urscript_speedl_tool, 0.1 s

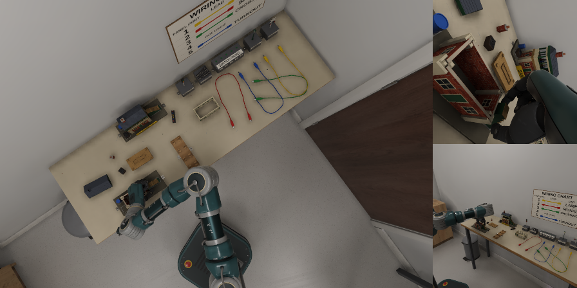R -289 1220 -52, 42 85 32, -59 -1 81, 19, tips 15 24 125, 16 70 125, 7 45 70, -10 41 62, -22 39 56. Base. Camera 1277, 0 99 10, 100 0 0

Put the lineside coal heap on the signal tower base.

speedl(in_tool([0.000, 0.000, 0.000, 0.00, 0.00, 0.00]), a=5)
rq_move(206)
set_thumb([0.000, 0.000, 0.000])
set_index([0.000, 0.000, 0.000])
set_middle([0.003, -0.004, 0.014])
set_ring([0.001, 0.007, 0.020])
set_little([-0.007, 0.002, 0.011])
set_base([0.000, 0.000, 0.00])
